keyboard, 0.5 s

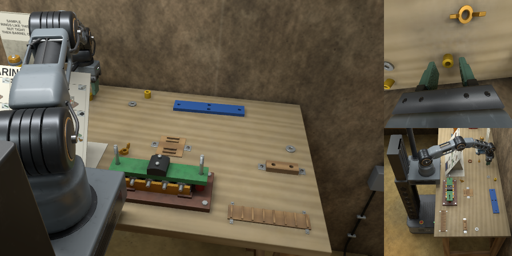R -351 628 1052, 0 100 -1, -99 0 14, 46. Base. Camera 1522, 2 60 80, 100 -3 0

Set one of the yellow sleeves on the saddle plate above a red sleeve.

> f25 s1 i1
